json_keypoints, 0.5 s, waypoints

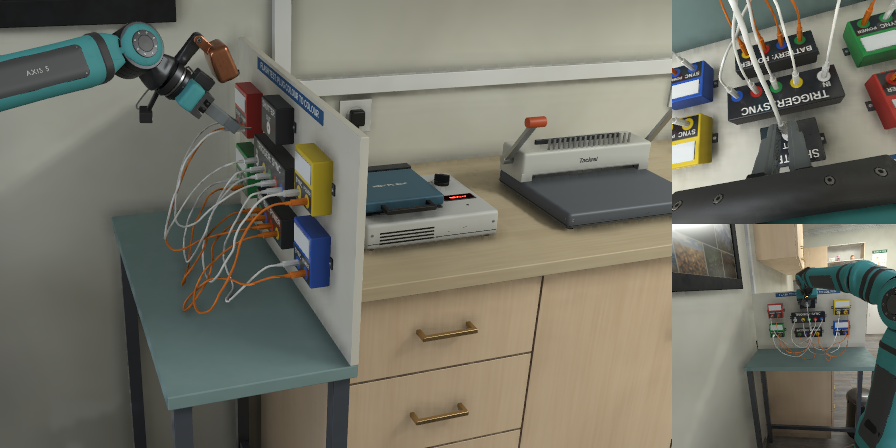R 645 -113 317, 66 -38 -65, 50 87 0, 11. Base. Camera -421 -1255 797, 71 58 -40, 65 -76 3
{"arm": {"points": [566.4, -66.9, 394.9, 637.8, -126.0, 317.2, 653.0, -99.5, 317.0]}, "base": [0.0, 0.0, 0.000]}

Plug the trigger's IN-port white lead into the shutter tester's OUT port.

{"arm": {"points": [570.6, -70.2, 392.3, 644.7, -125.0, 314.8, 654.8, -107.5, 314.7]}}
